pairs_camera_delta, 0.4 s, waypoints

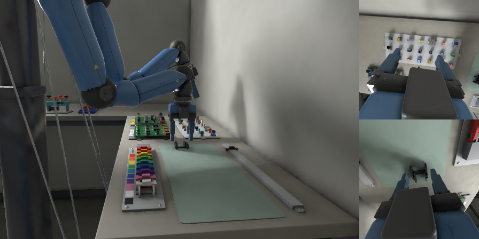R 7 65 1000, -2 99 17, -98 1 -19, 59. L 73 -129 1308, 36 87 33, 7 33 -94, 94. Base. Camera 278, 2 -98 -17

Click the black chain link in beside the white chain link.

R: position x=+0 y=+22 z=+2 rotation rx=+0.1 ry=+0.1 rz=-0.4 | L: position x=+0 y=+0 z=+0 | base forward=+0 left=+0 turn_left=+0.0
